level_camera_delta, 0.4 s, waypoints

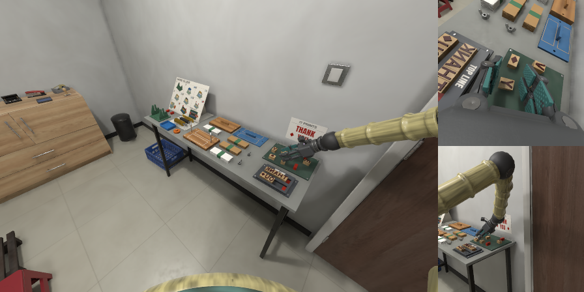R 370 576 666, -65 67 37, 49 0 87, 45. Base. Camera 641, 0 61 79, 100 0 0

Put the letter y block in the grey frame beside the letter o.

R499520501500501500500 B500500500
